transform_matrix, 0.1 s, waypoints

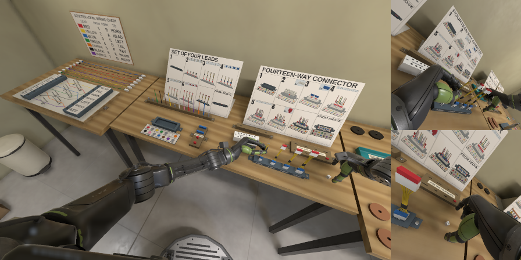R 441 -515 852, 1 0 -100, 92 -39 1, 46, tips 16 5 125, 15 88 125, 6 43 75, -10 40 66, -22 39 60. L 492 -238 884, -17 -98 -4, -98 17 -2, 0, tips 15 -39 124, 23 -52 125, 6 -52 125, -10 -43 56, -22 -42 51. Base. Head 6 49. Camera 100 4 1425, 66 7 -75, 10 -99 0
right matrix: 0.386 0.923 0.007 0.441 0.923 -0.386 -0.001 -0.515 0.001 0.007 -1.000 0.852; gripper: 0.046; thumb: 0.016 0.005 0.125; index: 0.015 0.088 0.125; middle: 0.006 0.043 0.075; ring: -0.010 0.040 0.066; little: -0.022 0.039 0.060
left matrix: -0.028 -0.985 -0.171 0.492 -0.039 0.172 -0.984 -0.238 0.999 -0.021 -0.043 0.884; gripper: 0.000; thumb: 0.015 -0.039 0.124; index: 0.023 -0.052 0.125; middle: 0.006 -0.052 0.125; ring: -0.010 -0.043 0.056; little: -0.022 -0.042 0.051
base: 0.000 0.000 0.000
head: 0.104 0.850

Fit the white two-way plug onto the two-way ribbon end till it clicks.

right matrix: 0.153 0.988 0.022 0.440 0.988 -0.153 0.006 -0.515 0.010 0.021 -1.000 0.850; gripper: 0.027; thumb: 0.016 0.018 0.125; index: 0.015 0.073 0.125; ring: -0.010 0.041 0.066; little: -0.021 0.039 0.060
left matrix: -0.032 -0.985 -0.171 0.492 -0.039 0.172 -0.984 -0.239 0.999 -0.025 -0.044 0.883; thumb: 0.016 -0.046 0.122; index: 0.022 -0.048 0.123; middle: 0.006 -0.049 0.124; little: -0.021 -0.042 0.051
